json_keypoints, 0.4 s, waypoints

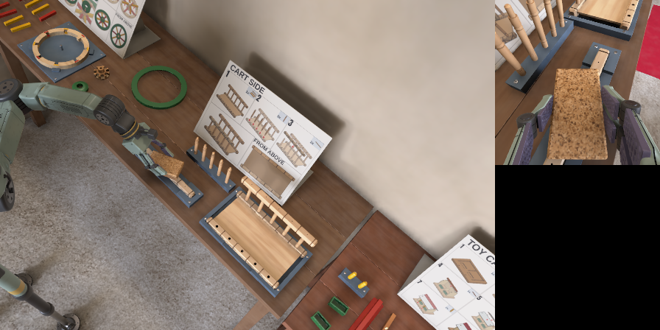R 640 -250 60, 19 -67 -72, -96 -27 0, 61. Base. Camera 128 -698 1213, 50 17 -85, 56 -81 17
{"arm": {"points": [617.2, -169.8, 146.6, 678.5, -238.7, 59.8, 600.8, -260.7, 59.9]}, "base": [0.0, 0.0, 0.000]}

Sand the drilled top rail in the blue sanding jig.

{"arm": {"points": [633.3, -66.2, 145.4, 689.9, -135.5, 57.8, 620.8, -155.0, 58.0]}, "base": [0.0, -0.1, 0.000]}
